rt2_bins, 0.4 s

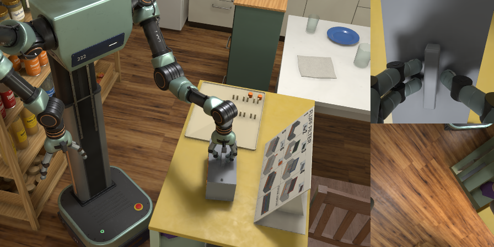R 371 -326 1141, 0 0 -100, 0 100 0, 126, tips 0 -75 146, 12 74 147, -12 74 147. L 603 212 988, 5 5 -100, -72 -69 -7, 20, tips 0 18 145, 12 -19 147, -12 -19 147. Base. Camera 1339 -702 2288, -52 50 -70, 67 75 4

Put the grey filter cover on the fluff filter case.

0 128 128 128 128 128 128 0 128 128 128 128 128 128 128 128 128 128 129 130 128 128 128 189 128 130 128 128 129 128 128 130 128 128 128 128
